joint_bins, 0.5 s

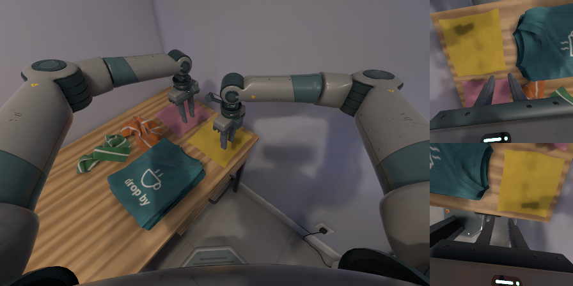R joints 82 27 -94 107 -99 85 33, 559 -77 975, 1 0 -100, 73 -68 0, 37. L joints 87 17 -100 70 91 -79 -80, 719 91 975, 0 0 -100, -73 68 0, 38. Torso joints 809. Base. Head -3 52. Camera 133 -4 1526, 61 -3 -79, -5 -100 0

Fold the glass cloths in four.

132 128 129 129 132 130 129 75 132 128 127 129 131 126 128 75 95 128 128 128 128 128
